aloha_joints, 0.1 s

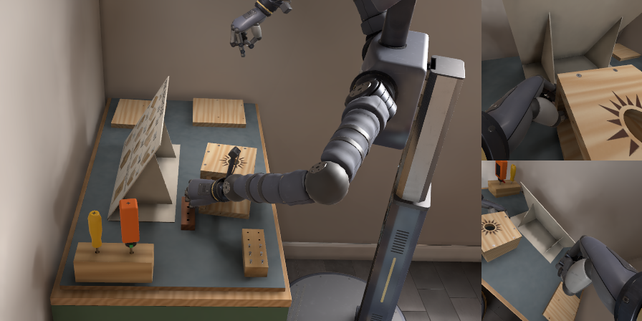R joints 146 24 -125 110 112 -41 42, 480 -13 397, 0 0 -100, 82 57 0, 0, tips 21 44 80, 17 48 124, 6 44 74, -10 40 66, -22 38 60. L joints 48 82 -84 109 50 -6 79, 484 305 81, 13 -65 -75, -98 -20 0, 13, tips 15 -33 124, 21 -61 125, 4 -61 126, -13 -60 121, -28 -57 109. Torso joints 791. Base. Camera 63 1581 1093, 20 -81 -55, -95 -29 8
[0.839, 1.424, -1.464, 1.907, 0.868, -0.106, 1.372, 0.13, 0.015, -0.033, 0.124, 0.021, -0.061, 0.125, 0.004, -0.061, 0.126, -0.013, -0.060, 0.121, -0.028, -0.057, 0.109, 2.546, 0.421, -2.182, 1.928, 1.953, -0.714, 0.728, 0.00, 0.021, 0.044, 0.080, 0.017, 0.048, 0.124, 0.006, 0.044, 0.074, -0.010, 0.040, 0.066, -0.022, 0.038, 0.060, 0.791, 0.000, 0.000, 0.000]

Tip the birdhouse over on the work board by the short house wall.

[0.576, 1.465, -1.214, 1.943, 0.572, -0.117, 1.667, 0.00, 0.017, -0.053, 0.117, 0.020, -0.050, 0.121, 0.004, -0.053, 0.123, -0.012, -0.058, 0.120, -0.028, -0.057, 0.109, 2.549, 0.420, -2.182, 1.932, 1.953, -0.714, 0.732, 0.00, 0.021, 0.044, 0.080, 0.017, 0.047, 0.125, 0.006, 0.044, 0.074, -0.010, 0.040, 0.066, -0.023, 0.038, 0.061, 0.791, 0.000, 0.000, 0.000]
